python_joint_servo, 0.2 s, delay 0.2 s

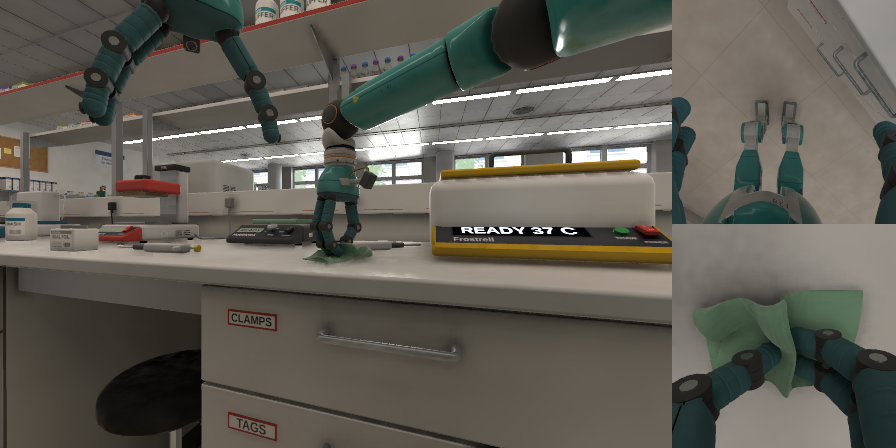R joints 135 62 -112 66 -58 80 97, 631 -268 19, -1 3 -100, -31 95 4, 4, tips 0 -10 144, 12 10 145, -12 10 145. L joints 142 36 -75 76 -66 103 -16, 482 -37 168, 0 0 -100, 0 -100 0, 126, tips 0 75 145, 12 -74 147, -12 -74 147. Torso joints 370. Camera 174 -40 65, 90 -44 0, -44 -90 0
right.servo_j([2.359, 1.074, -1.959, 1.157, -1.019, 1.399, 1.689])
right.gripper.move(0.004)
right.move_thumb(0.000, -0.010, 0.144)
right.move_index(0.012, 0.010, 0.145)
right.move_middle(-0.012, 0.010, 0.145)
left.servo_j([2.475, 0.633, -1.307, 1.323, -1.148, 1.789, -0.274])
left.gripper.move(0.126)
left.move_thumb(0.000, 0.075, 0.145)
left.move_index(0.012, -0.074, 0.147)
left.move_middle(-0.012, -0.074, 0.147)
torso.move(0.370)

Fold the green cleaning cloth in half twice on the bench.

right.servo_j([2.458, 1.053, -2.015, 1.159, -1.036, 1.446, 1.724])
right.gripper.move(0.000)
right.move_thumb(0.000, -0.006, 0.143)
right.move_index(0.012, 0.006, 0.145)
right.move_middle(-0.012, 0.007, 0.144)
left.servo_j([2.477, 0.632, -1.306, 1.321, -1.148, 1.791, -0.275])
